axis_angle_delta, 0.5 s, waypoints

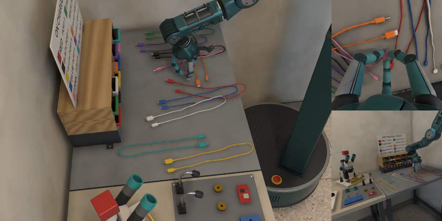R 360 240 42, -5 7 -100, 18 98 6, 13, tips 0 -17 154, 11 6 153, -14 8 152. Base. Camera -121 1105 1058, 35 -51 -78, -86 -50 -6

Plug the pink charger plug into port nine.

position: 4.1 1.3 5.5; rotation: 0.65 -0.52 -0.55 27.7; gripper: 0.0; thumb: 0.0 0.1 -0.1; index: -0.3 -0.2 0.0; middle: 0.2 -0.1 0.0
base: 0.0 0.0 0.0
